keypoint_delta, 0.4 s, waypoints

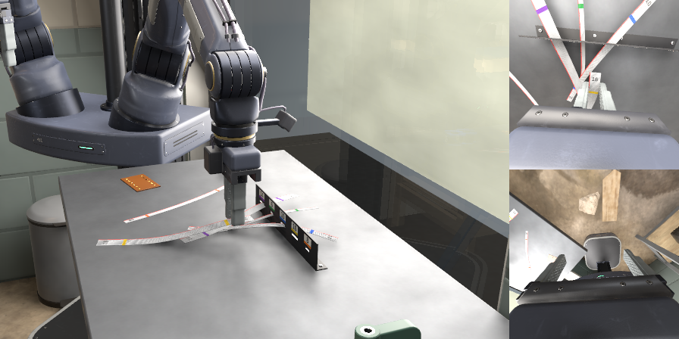R -481 189 1097, 0 100 0, -91 0 42, 110. L -31 402 892, -1 100 1, 34 1 -94, 19. Camera 1294, 0 34 94, 100 0 0

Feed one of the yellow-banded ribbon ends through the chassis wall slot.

R500500500 L543506451499500504502501493
